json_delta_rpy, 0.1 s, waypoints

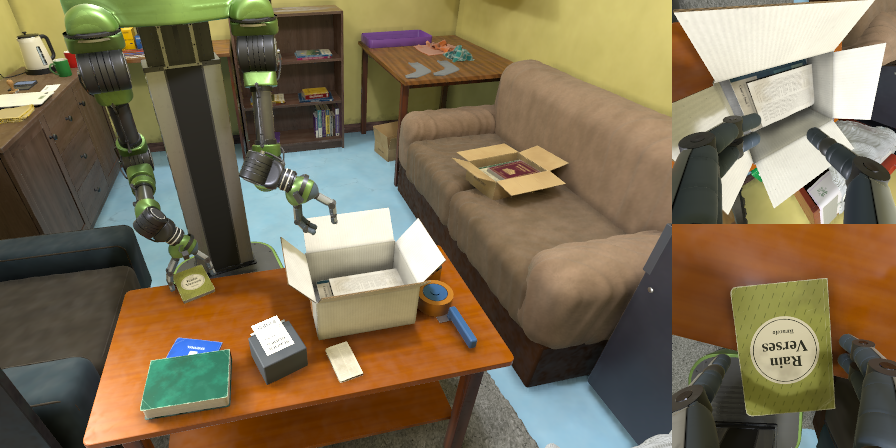R 320 -145 19, 26 1 -97, 13 -99 2, 119, tips 0 -69 146, 12 68 147, -12 68 147. L 569 230 288, 24 41 -88, 45 76 47, 50, tips 0 34 145, 12 -33 147, -12 -33 147. Base. Camera 1460 -109 956, -75 32 -58, 40 92 -2

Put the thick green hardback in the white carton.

{"right": {"position": {"x": 13.8, "y": -17.2, "z": 47.2}, "rotation": {"roll": 0.7, "pitch": 0.5, "yaw": -5.1}, "grip": 1.00, "thumb": {"thumb_x": 0.0, "thumb_y": -21.3, "thumb_z": -10.0}, "index": {"index_x": 0.0, "index_y": 21.4, "index_z": -10.1}, "middle": {"middle_x": 0.0, "middle_y": 21.5, "middle_z": -10.1}}, "left": {"position": {"x": -53.3, "y": -29.0, "z": -19.5}, "rotation": {"roll": 1.6, "pitch": -2.0, "yaw": -5.9}, "thumb": {"thumb_x": 0.0, "thumb_y": 0.3, "thumb_z": 0.0}, "index": {"index_x": 0.0, "index_y": -0.4, "index_z": 0.1}, "middle": {"middle_x": 0.0, "middle_y": -0.4, "middle_z": 0.1}}, "base": {"forward": -0.1, "left": 0.3, "turn_left": 0.0}}
